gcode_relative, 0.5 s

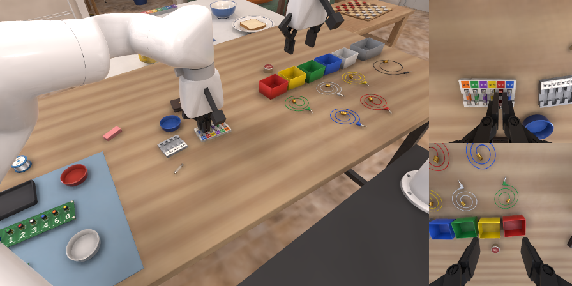R 497 -303 165, 0 0 -100, 11 99 0, 66. L 507 16 36, 0 0 -100, 13 99 0, 5. Camera 55 255 476, 60 -36 -71, -55 -83 -5

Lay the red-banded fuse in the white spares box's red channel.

T2 G91 G1 X-0.3 Y0.1 Z-1.5 A-0.2 B0.0 C-0.2 S0.0
